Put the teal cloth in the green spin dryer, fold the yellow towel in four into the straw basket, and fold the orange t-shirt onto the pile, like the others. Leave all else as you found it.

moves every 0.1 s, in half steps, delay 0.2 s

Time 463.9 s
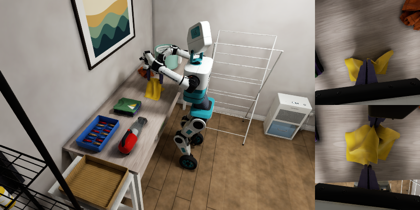C539 R506744641500600499551500586002e537687709 L475744659502600499545500589002e497672588

R502462500 L502462500
R502462498 L502462500
R502462500e507466492 L500462500
R500462500e512454495 L500464500
R500466500e510464495 L500464500
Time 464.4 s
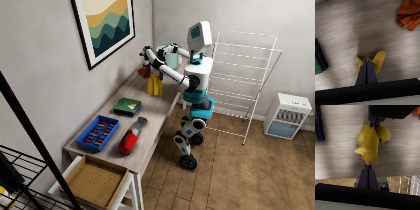C539 R507733641500600499551501586002e538681707 L475733659502600499545500589002e499668589

R502474500 L502474500
R502484500 L500484500
R500492500
L500498500
hold
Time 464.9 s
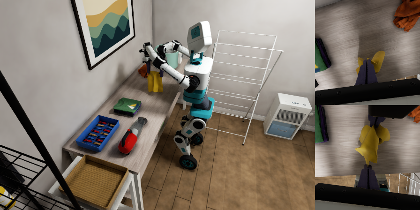C539 R507726641500600499551501586002e539676707 L475726659502600499545500589002e501666589

hold
hold
hold
hold
hold
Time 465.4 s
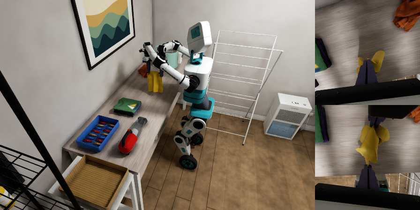C539 R507726641500600499551500586002e539676707 L475726659502600499545500589002e501666589

hold
hold
hold
hold
L500500500502500500514
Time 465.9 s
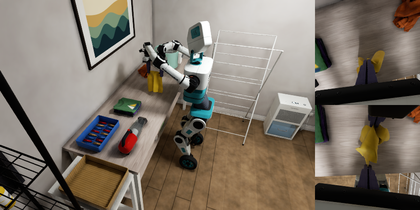C539 R507726641500600499551500586002e539676707 L475726659502600499545500589002e501666589

R498496500 L500506500502500500507
R498494500 L500510500500500500514
R498492500 L498514500
R500490500 L498516502500500500520
R498490500e504488496 L498518500
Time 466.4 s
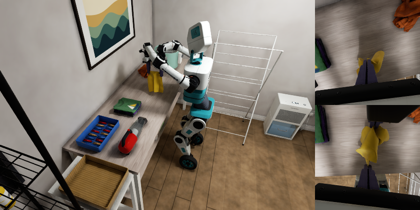C539 R506725641501600499551501586002e539675706 L475728659502600500545500589013e500666589

R498490500e506482496 L498516500500500500514
R498490500 L500514500
R498492500 L500512500
L498508500
hold
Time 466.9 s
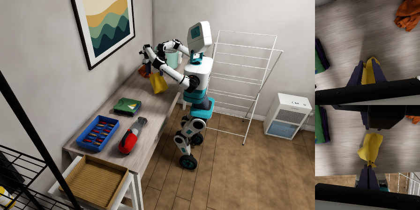C539 R506723641501600499551500586002e540673705 L475732659502600500545499589030e499668588

L500500500
hold
hold
hold
hold
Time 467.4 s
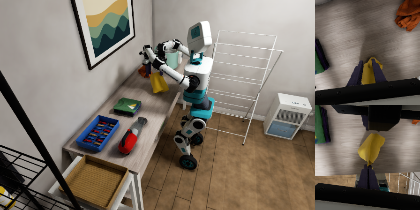C539 R506722641501600499551500586002e540673705 L475732659502600500545500589030e499668588

hold
hold
hold
hold
hold
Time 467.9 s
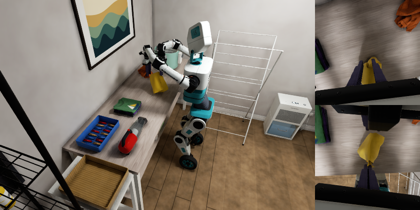C539 R506722641501600499551500586002e540673705 L475732659502600500545499589030e499668588

hold
hold
hold
hold
hold
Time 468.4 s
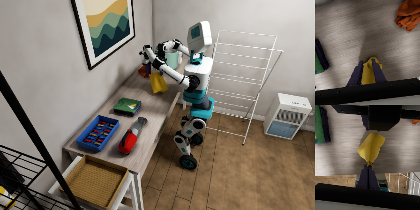C539 R506722641501600499551500586002e540673705 L475732659502600500545499589030e499668588

hold
hold
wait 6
R500492500e500492498 L500494500e504488502
R500478500e500478498 L500480500e504474502
R502464500e500464498 L500462500e502464502
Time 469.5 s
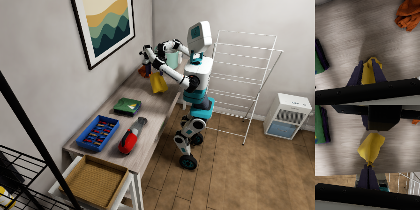C539 R506722641501600499551500586002e540672705 L475732659502600500545499589030e499667589

R502452500e500456498 L502452500e502460502
R500452500e500456498 L502452500e502458502
R500456500e500458498 L500456500e500460500
R500462500e498462500 L500462500e500462500
R498468500e498464500 L500468500e498464500
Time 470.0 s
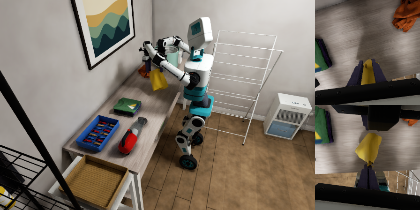C539 R506711641501600499551500586002e541661705 L475721659502600500545500589030e500656589

R498480500e498470502 L500480500e496468500
R500492500
hold
hold
hold
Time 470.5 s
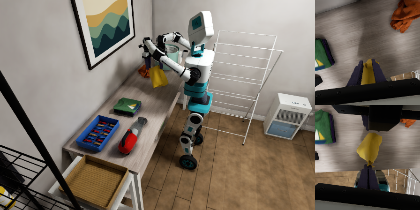C539 R506705641501600499551500586002e540655706 L475716659502600500545500589030e499650589

hold
hold
hold
hold
hold
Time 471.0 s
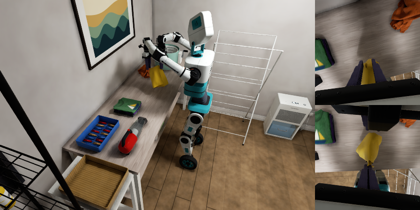C539 R506705641501600499551501586002e540655706 L475715659502600500545499589030e499650588

hold
hold
hold
hold
hold
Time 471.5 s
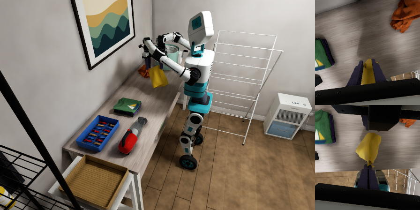C539 R506705641501600499551500586002e540655705 L475715659502600500545499589030e499650588

hold
hold
hold
hold
hold
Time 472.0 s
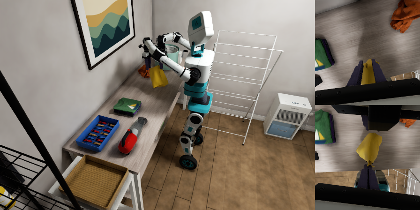C539 R506705641501600499551500586002e540655705 L475715659502600500545499589030e499650588

hold
hold
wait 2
R500498500500502498500 L498498494500504500500
R500496500498506498500 L495498488502506502503
R500492500496512496500 L492496477506512504500
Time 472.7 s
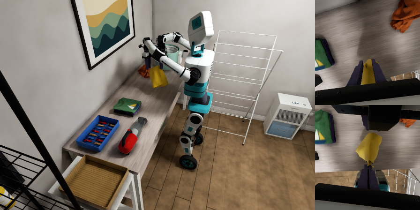C539 R506705641501600499551500586002e540655705 L475715659502600500545500589030e499650588

R498486500494516494500 L488494465506518506507
R498482500494518494500 L483494457507522509500
R498482500493522491500 L481494451509524511504
R498482500491522491500 L482492449509526511500
R498482500491522491500 L482490449507526511503
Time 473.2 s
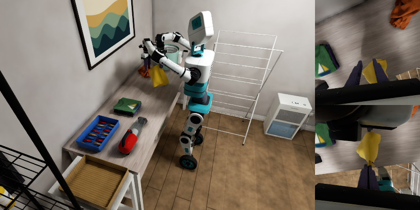C539 R506702641505600494562501578002e541655706 L472714650496600505558498581041e497648573

R498480500493524491500 L482492449507526509500
R498480500493524491500 L484492449509526509504
R496480498493522491500 L484492449509526511500
R496480498491522491500 L485492451509526509500
R498482500490522493500 L491496455512524507500
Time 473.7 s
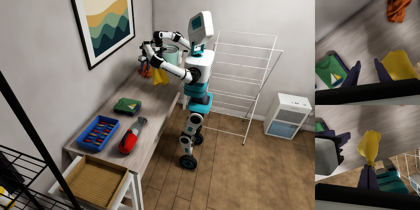C539 R505696640512598483579501561002e541655707 L466712635488598517578499562048e496649551

R500482500488520493500 L499498458514522507500
R500482498486520495500 L507500460516522505500
R498482496486520497500 L513502463518522503504
R498484498486518497500 L516504467520522501500
R498484498486518497500 L516502467520522501500e527534432
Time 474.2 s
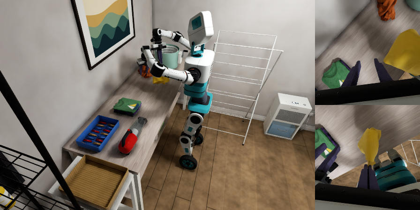C539 R505692640513595471589502546002e543656712 L466711624487594531589497545048e499657530

R500484498486518497500 L518502467520522501500
R500482498484518497500 L518502467520522501500
R498482496484518497500e516502525 L518502467520520501500
R498484498486518497500 L518502467518520501500
R498482498486518497500 L518502465520522501500
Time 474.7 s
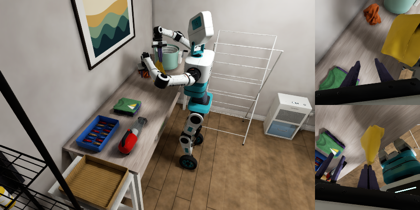C539 R504687639509590456595505530002e547657718 L471712615494586551597492524052e508668512

R498482498484518497500 L520502465520522501500
R496482498484518497500 L518502465520522501503
R498482498486518497500 L518500465520522501500
R498482498486518497500 L520502465520522501500
R498482498484518497500 L520502465520522501500
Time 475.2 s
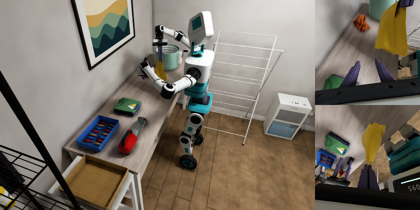C539 R504682639503583444599505512002e551659725 L476712606504575566600492503052e518678501

R496482500484518497500 L520500465520522501496
R498482500486518497500 L521500463520522501500
R498482500486518497500 L521500463520522503500
R498482500486518497500 L521502463518522503500
R498484500486516497500 L518502467516520501500
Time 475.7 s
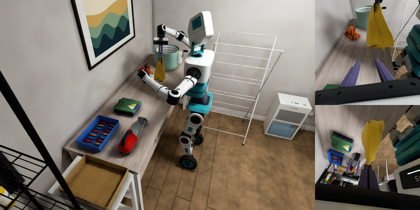C539 R503678638494574433600503494002e556662731 L481712596518561577598495481049e526684495

R498486500488514499500 L514502473514516501500
R498490500492510499500 L509500481510512501500
R498494500 L507500488506508500500
R498498500498502500500 L504500494
hold
